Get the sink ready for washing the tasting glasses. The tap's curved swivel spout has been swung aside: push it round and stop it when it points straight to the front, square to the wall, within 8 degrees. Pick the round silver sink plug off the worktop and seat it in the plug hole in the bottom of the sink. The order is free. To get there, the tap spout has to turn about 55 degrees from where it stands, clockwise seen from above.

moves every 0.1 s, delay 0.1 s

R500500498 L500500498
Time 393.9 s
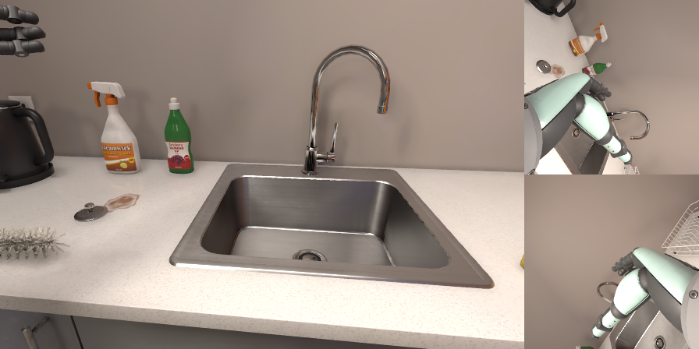C522 R569467307437503577577501563096t515488623i521606624m504606625r487607622e633527248 L435485332589493545538459417096t515512623i521394624m504394625r487393622e365549273

R500499498 Lm500502500
Li498500500m500519499r500511501
Li496500500m500544485r500542494
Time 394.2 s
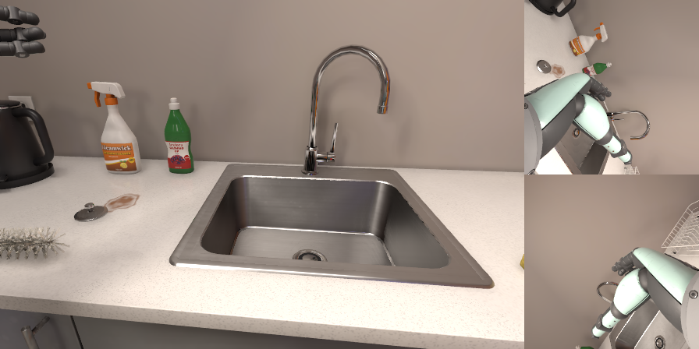C522 R569467307437503577577501563096t515488623i521606624m504606625r487607622e633527248 L435485332589493545538459417096t515512623i521394624m504394625r487393622e365549273

Li495500500m502556462r502564467
Lm502543456r503553448
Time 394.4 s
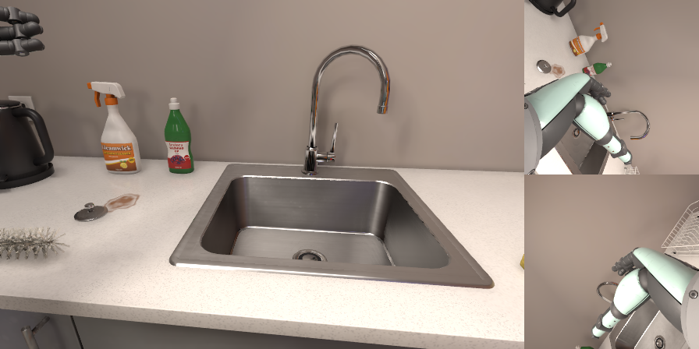C522 R569467307437503577577501563096t515488623i521606624m504606625r487607622e633527248 L435485332589493545538459417093t515512623i519394624m504414623r487408622e365549273

Li498500500m502519467r503526454
Lr501503475
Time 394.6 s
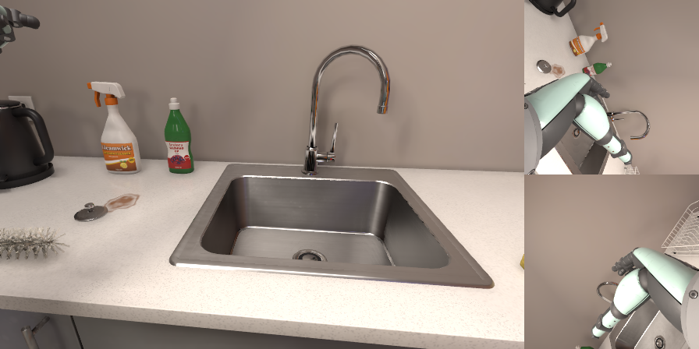C522 R569467307437503577577501563096t515488623i521606624m504606625r487607622e633527248 L435485332589493545538459417073t515512623i516395624m505452592r489456593e365549273

Lm500501493r500500491
Li499500500m500500496r500499496
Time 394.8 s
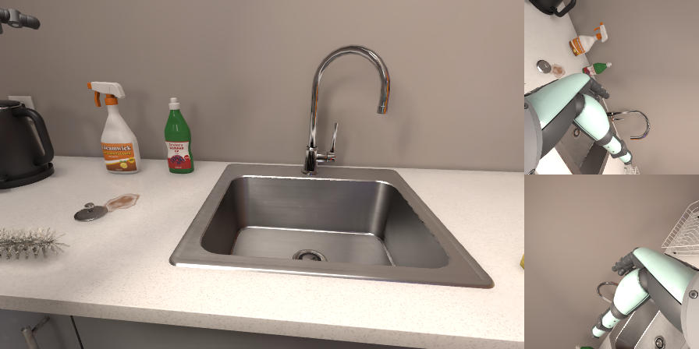C522 R569467307437503577577501563096t515488623i521606624m504606625r487607622e633527248 L435485332589493545538459417072t515512623i516395624m506456579r490460570e365549273

L499500499t500497501i499504501r500500498
L499501500t500493501i500507501
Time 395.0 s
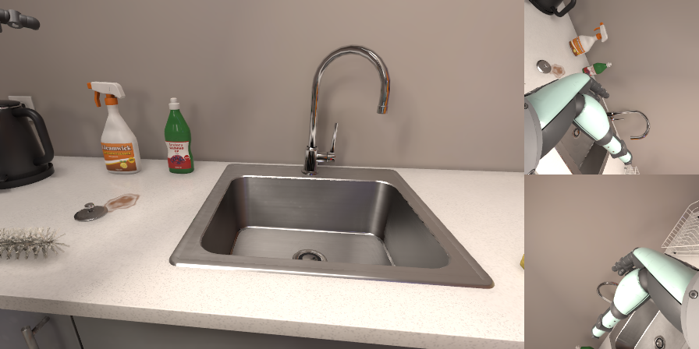C522 R569467307437503577577501563096t515488623i521606624m504606625r487607622e633527248 L435485332589493545538459417072t515512623i515395624m506456576r490460567e365549273

Lt500490501i500510501
L499500499t500489500i500510500
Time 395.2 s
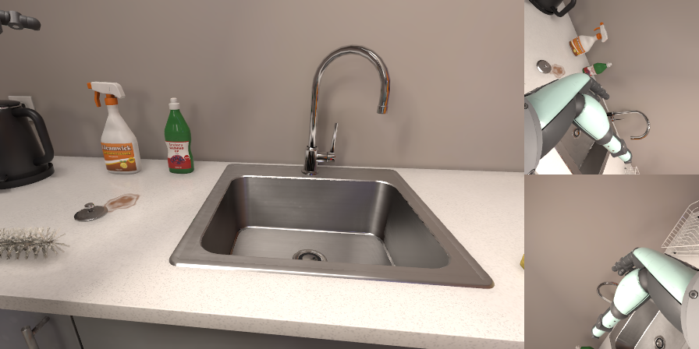C522 R569467307437503577577501563096t515488623i521606624m504606625r487607622e633527248 L435485333589493545538459417067t515510624i515399625m506456575r490460566e365549273

Lt500490500i500510500
L499499498t500495500i500506500
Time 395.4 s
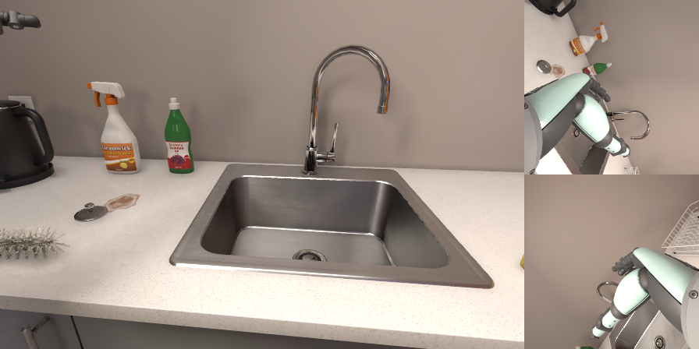C522 R569467307437503577577501563096t515488623i521606624m504606625r487607622e633527248 L435485333589493545538459417056t515502624i515406625m506456575r490460566e365550272

Lt500494500i500505500
Lt500495500i500504500m500500499
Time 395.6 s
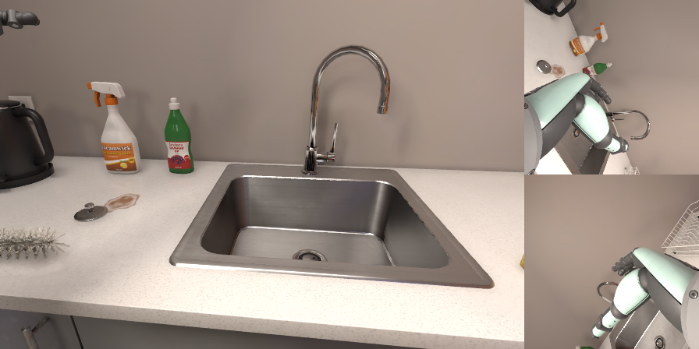C522 R569467307437503577577501563096t515488623i521606624m504606625r487607622e633527248 L435485333589493545538459417049t515497624i515411625m506456575r490460566e365550272

Lt500488500i500511500m500500497r500500498
L499499497t500498500i500501500m500501500r499500500
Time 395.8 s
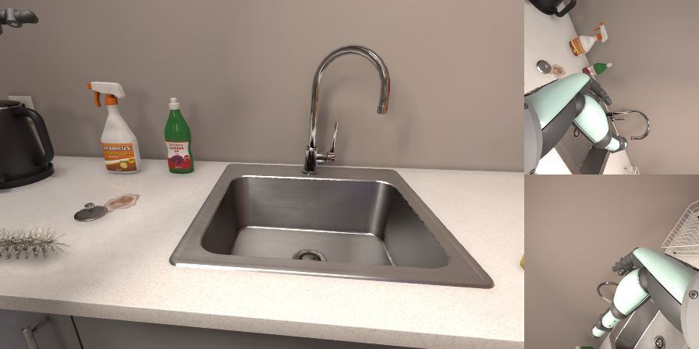C522 R569467307437503577577501563096t515488623i521606624m504606625r487607622e633527248 L435485333589493545538459417043t515494624i515414625m506456574r490460566e365550272

Li500498500m500500501r500500501
L499499497r500500501
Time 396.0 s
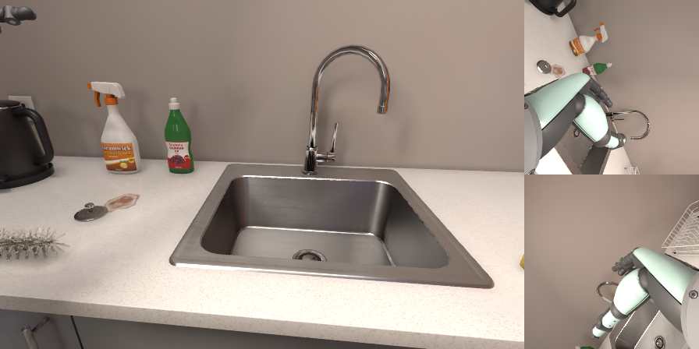C522 R569467307437503577577501563096t515488623i521606624m504606625r487607622e633527248 L435485332589493545538459417037t515489624i515418625m506457574r490460565e365550272

hold
L500499498
hold
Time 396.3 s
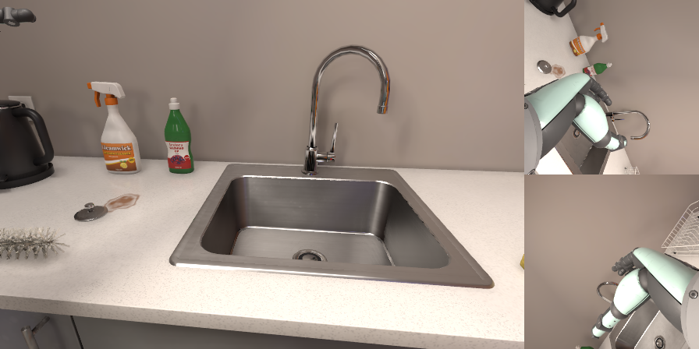C522 R569467307437503577577501563096t515488623i521606624m504606625r487607622e633527248 L435485332589493545538459417042t515492624i515414625m506456575r490460566e365550272

L500500499
L501501501500501501500
L502502503500502502500
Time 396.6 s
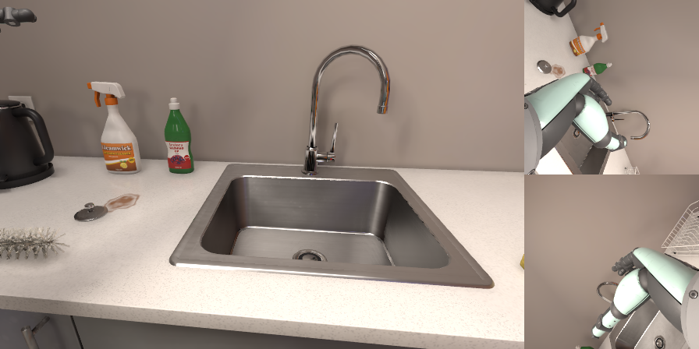C522 R569467307437503577577501563096t515488623i521606624m504606625r487607622e633527248 L435485332589493545538459417042t515492624i515414625m506456575r490460566e365550272

L503503506499502503500e505499509
L505505508499503504500e505499509
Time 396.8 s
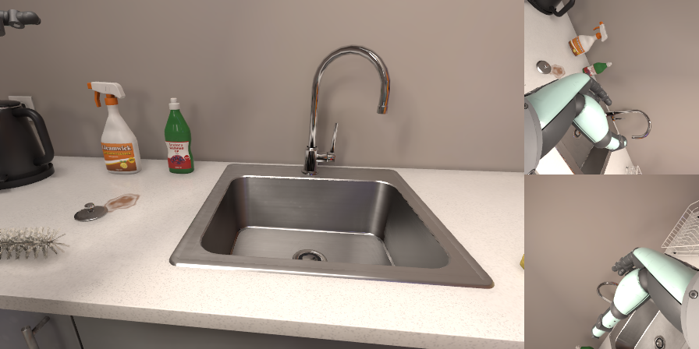C522 R569467307437503577577501563096t515488623i521606624m504606625r487607622e633527248 L436486333590495543538460417042t515492624i515414625m506456575r490460566e365550273

L506507510499504505500e506501511
L507509512498505506500e506499512
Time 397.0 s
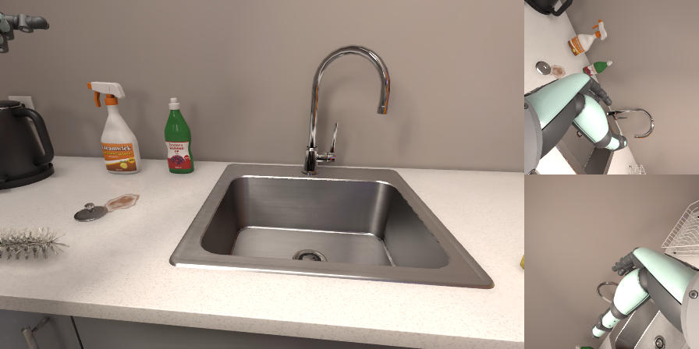C522 R569467307437503577577501563096t515488623i521606624m504606625r487607622e633527248 L437487335591498542537460416042t515492624i515414625m506456575r490460566e365549273

Re499503504 L508510515498505507500e506498511
L509513517499505507500e507499513
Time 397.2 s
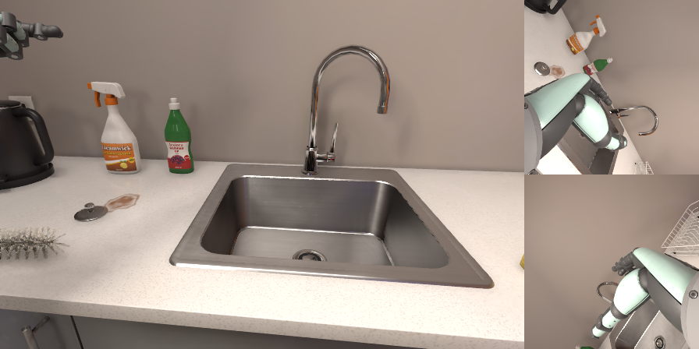C522 R569467307437503577577501563096t515488623i521606624m504606625r487607622e633527248 L438489338592503538536461415042t515492624i515414625m506456575r490460566e366548274

Re500503502 L510515518499506508500e508498513
L510517519498507509500e508496512
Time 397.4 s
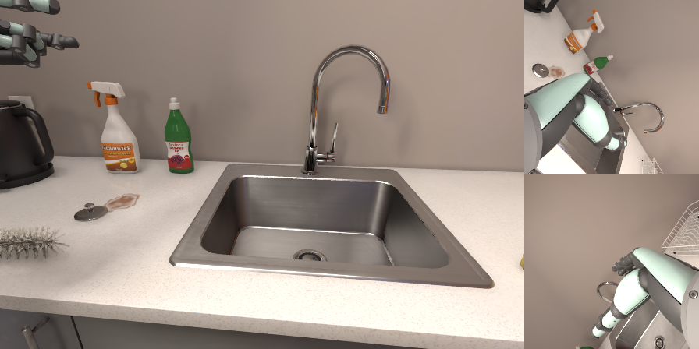C522 R569467307437503577577501563096t515488623i521606624m504606625r487607622e633527248 L441492342593508535535462414042t515492624i515414625m506456575r490460566e367548276

Re498505508 L509518520498507509500e509496513
L509519521499508510500e509495513
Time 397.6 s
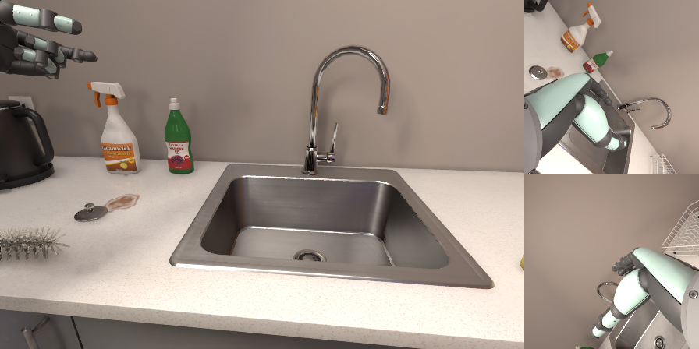C522 R569468307437503577577500563096t515488623i521606624m504606625r487607622e633527247 L443497347594515529533463413042t515492624i515414625m506456575r490460566e368547277

L509523522499508511500e510494514
L508523523499508510500e510494514
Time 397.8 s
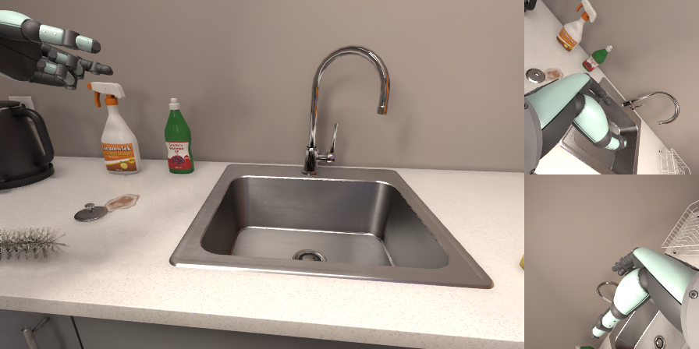C522 R569467307437503577577501563096t515488623i521606624m504606625r487607622e633527248 L445501351595523523530464412042t515492624i515414625m506456575r490460566e368545278

L506525523499507510500e511493515
L504527523500507511500e510492513
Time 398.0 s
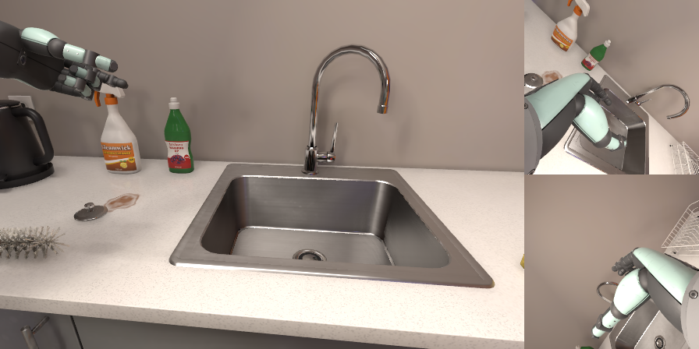C522 R569467307437503577577501563096t515488623i521606624m504606625r487607622e633527248 L447507357594531517527466410042t515492624i515414625m506456575r490460566e370543280

L502528523500507512500e510491512
L498529523500507512500e511491513
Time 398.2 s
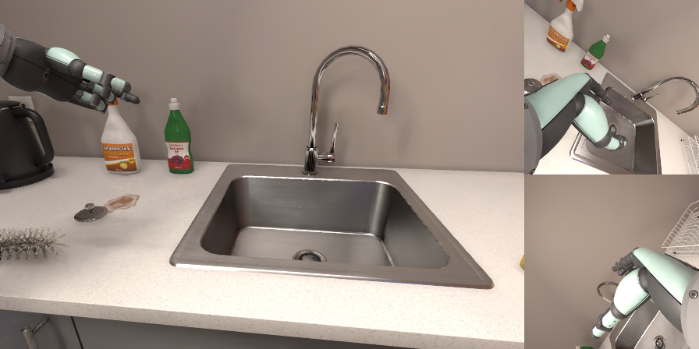C522 R569468307437503577577501563096t515488623i521606624m504606625r487607622e633527248 L448514362592538512525468409042t515492624i515414625m506456575r490460566e371541281

L495529523501507511500e512491514
L492529522502506511500e511490512
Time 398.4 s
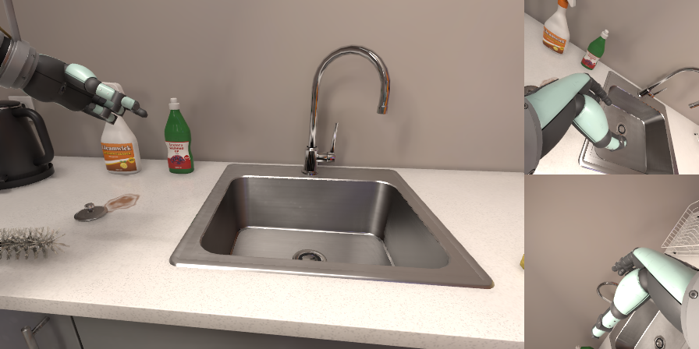C522 R569467307437503577577501563096t515488623i521606624m504606625r487607622e633527248 L448520367588547506523470407042t515492624i515414625m506456575r490460566e372539282

L488529520502505512500e511490512
L484528519502505512500e511490512
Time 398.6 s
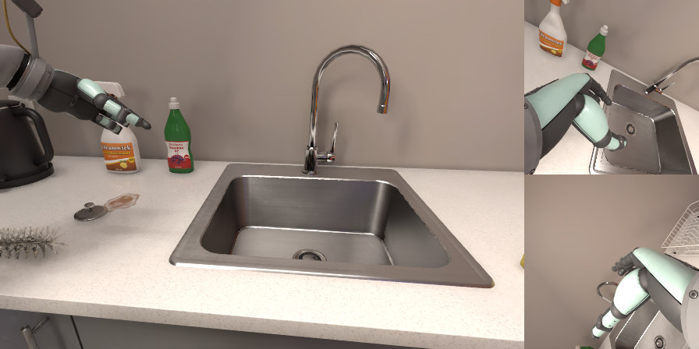C522 R569467307437503577577501563096t515488623i521606624m504606625r487607622e633527248 L446527372584554503520473406042t515492624i515414625m506456575r490460566e373536283

L481528519502504512500e511490511
L478526517502504512500e512488511
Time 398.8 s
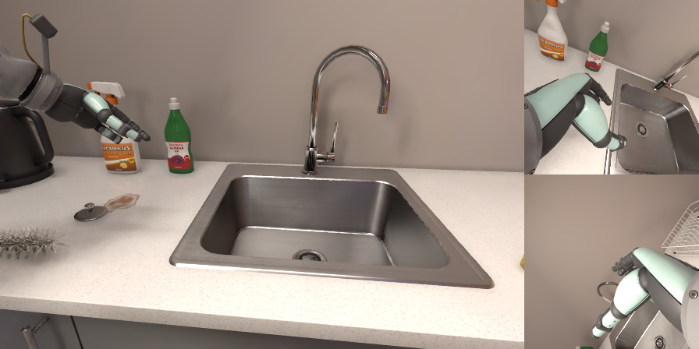C522 R569467307437503577577501563096t515488623i521606624m504606625r487607622e633527248 L442534377579561500519476405042t515492624i515414625m506456575r490460566e374534284

L475523515503503512500e511489510
L471520514503503512500e511490509
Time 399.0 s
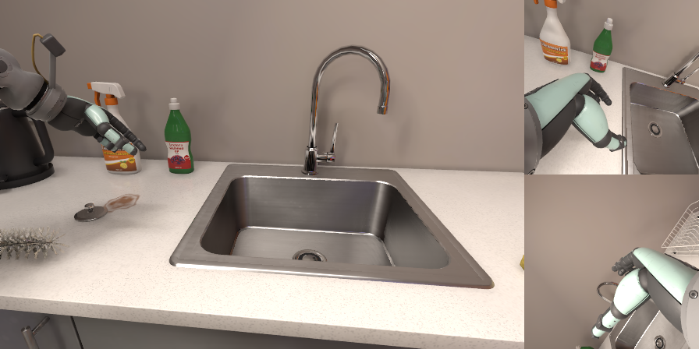C522 R569467307437503577577501563096t515488623i521606624m504606625r487607622e633527248 L438541381573568498518479404042t515492624i515414625m506456575r490460566e375532284

L469518512503502512500e511489509
L467516510503502512500e511489509
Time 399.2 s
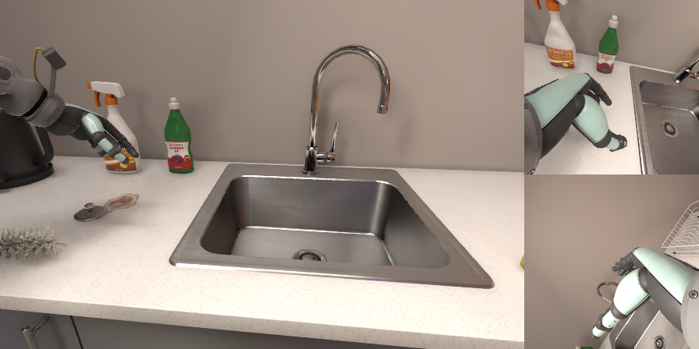C522 R569467307437503577577501563096t515488623i521606624m504606625r487607622e633527248 L431546385566575498517483403042t515492624i515414625m506456575r490460566e375529284

L467513508503502512500e512489511
L467510507503501512500e512490510
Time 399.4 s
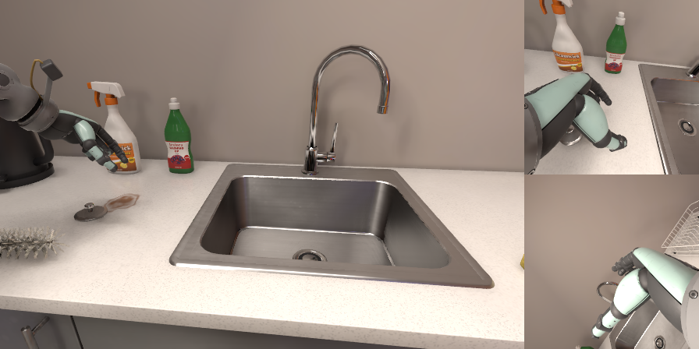C522 R569467307437503577577501563096t515488623i521606624m504606625r487607622e633527248 L423550388559581499517487402042t515492624i515414625m506456575r490460566e376527284

L467507505503501511500e511493510
L468505503503501510500e510494509
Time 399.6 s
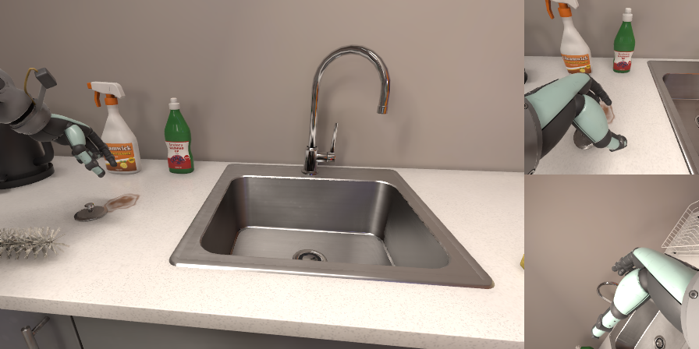C522 R569467307437503577577501563096t515488623i521606624m504606625r487607622e633527248 L416553390552586500517490402042t515492624i515414625m506456575r490460566e377524283

L470504501502500509500e510494509
L472502500502500509500e511494510
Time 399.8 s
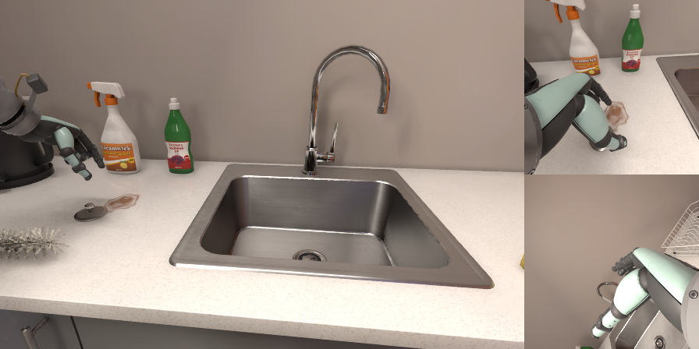C522 R569467307437503577577501563096t515488623i521606624m504606625r487607622e633527248 L408554392545589502517494402042t515492624i515414625m506456575r490460566e377523283

L476500500502500508500e511495510
L480500499502500507500e510497511
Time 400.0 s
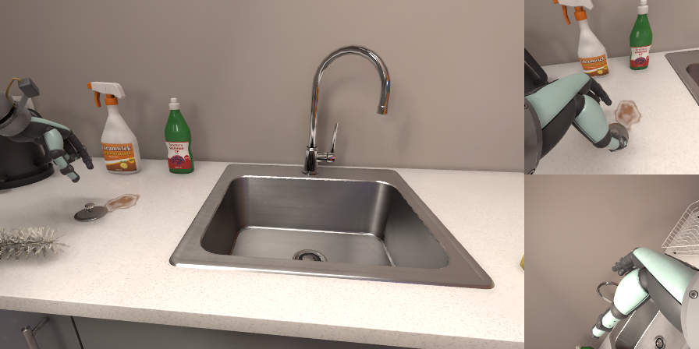C522 R569467307437503577577501563096t515488623i521606624m504606625r487607622e633527248 L402555392539592503517496402042t515492624i515414625m506456575r490460566e377521282

L483499498501500505500e510498511
L486499497501500504500e510499512
